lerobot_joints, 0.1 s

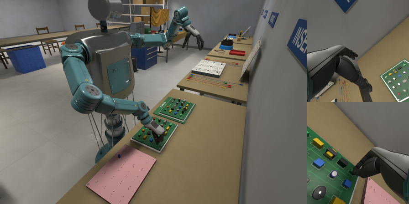R joints 76 35 -115 101 20 -59 101, 486 -156 36, 3 0 -100, 100 -1 3, 0, tips 15 40 125, 17 51 126, 6 43 71. L joints 78 60 -33 109 70 -105 34, 471 350 449, 0 0 -100, -100 0 0, 96, tips 15 12 123, 21 -106 124, 4 -106 125. Torso joints 386. Base. Camera 754 -714 682, -40 75 -53, 88 48 1
{"right_j1.pos": 76.3, "right_j2.pos": 34.7, "right_j3.pos": -115.1, "right_j4.pos": 100.5, "right_j5.pos": 20.4, "right_j6.pos": -58.6, "right_j7.pos": 100.9, "right_grip.pos": 0, "right_thumb_x.pos": 14.6, "right_thumb_y.pos": 39.9, "right_thumb_z.pos": 124.6, "right_index_x.pos": 16.6, "right_index_y.pos": 51.2, "right_index_z.pos": 125.6, "right_middle_x.pos": 6.3, "right_middle_y.pos": 43.3, "right_middle_z.pos": 70.6, "left_j1.pos": 78.3, "left_j2.pos": 59.7, "left_j3.pos": -32.6, "left_j4.pos": 109.0, "left_j5.pos": 69.6, "left_j6.pos": -105.0, "left_j7.pos": 33.8, "left_grip.pos": 100, "left_thumb_x.pos": 15.2, "left_thumb_y.pos": 12.0, "left_thumb_z.pos": 123.1, "left_index_x.pos": 21.2, "left_index_y.pos": -105.7, "left_index_z.pos": 124.2, "left_middle_x.pos": 4.1, "left_middle_y.pos": -106.2, "left_middle_z.pos": 125.3, "t1.pos": 386.1, "forward.pos": 0.0, "left.pos": 0.0, "turn_left.pos": 0.0}

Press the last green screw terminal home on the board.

{"right_j1.pos": 75.0, "right_j2.pos": 34.4, "right_j3.pos": -115.1, "right_j4.pos": 99.2, "right_j5.pos": 19.3, "right_j6.pos": -57.9, "right_j7.pos": 101.3, "right_grip.pos": 0, "right_thumb_x.pos": 15.9, "right_thumb_y.pos": 42.2, "right_thumb_z.pos": 123.6, "right_index_x.pos": 17.4, "right_index_y.pos": 48.2, "right_index_z.pos": 124.8, "right_middle_x.pos": 6.3, "right_middle_y.pos": 43.2, "right_middle_z.pos": 71.2, "left_j1.pos": 78.3, "left_j2.pos": 59.6, "left_j3.pos": -32.7, "left_j4.pos": 108.7, "left_j5.pos": 69.4, "left_j6.pos": -105.0, "left_j7.pos": 33.7, "left_grip.pos": 100, "left_thumb_x.pos": 15.2, "left_thumb_y.pos": 12.0, "left_thumb_z.pos": 123.1, "left_index_x.pos": 21.2, "left_index_y.pos": -105.7, "left_index_z.pos": 124.2, "left_middle_x.pos": 4.1, "left_middle_y.pos": -106.2, "left_middle_z.pos": 125.3, "t1.pos": 386.0, "forward.pos": 0.0, "left.pos": 0.0, "turn_left.pos": 0.0}
